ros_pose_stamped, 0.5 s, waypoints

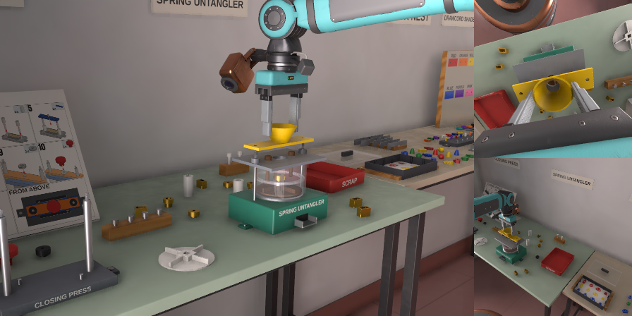R 545 130 200, 0 0 -100, 4 100 0, 69. Camera -207 982 396, 70 -68 -23, -69 -72 2
pose: {position: {x: 0.5446, y: 0.1297, z: 0.2002}, orientation: {x: -0.021, y: -1.000, z: 0.000, w: 0.002}}
gripper: {position: 0.0686}

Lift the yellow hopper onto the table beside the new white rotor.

pose: {position: {x: 0.5813, y: 0.2841, z: 0.2039}, orientation: {x: -0.021, y: -1.000, z: -0.001, w: 0.001}}
gripper: {position: 0.0587}
